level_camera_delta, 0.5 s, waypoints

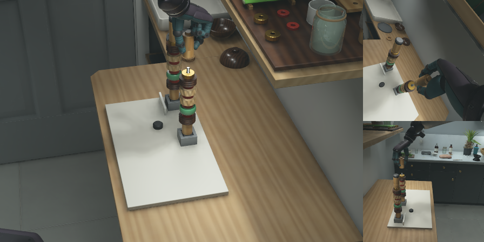R 23 751 1250, 0 100 -2, 69 1 72, 20, tips 15 27 124, 24 63 126, 7 63 125, -10 43 56, -22 42 51. Base. Camera 1061, 0 62 79, 100 -1 0

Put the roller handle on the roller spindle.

R500499499502418500485t501518495i499490497m499491496r500499500l501500500 B500500500
